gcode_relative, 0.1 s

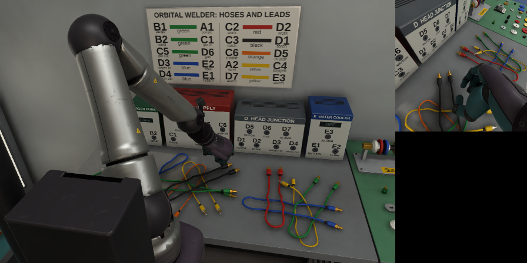R 515 -69 119, 37 27 -89, 19 -96 -21, 9, tips 17 29 106, 18 61 107, 6 44 74, -10 40 66, -21 39 59. Base. Camera -348 -221 761, 83 20 -53, 21 -98 -5

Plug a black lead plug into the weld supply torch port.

G91 G1 X1.6 Y-0.3 Z-14.2 A-1.1 B-0.2 C-7.6 S2.7
M100 (thumb) -1.0 -6.8 3.8
M100 (index) -1.2 9.3 4.3
M100 (middle) 0.0 0.0 2.9
M100 (ring) 0.0 0.0 2.9
M100 (little) 0.0 0.0 2.9
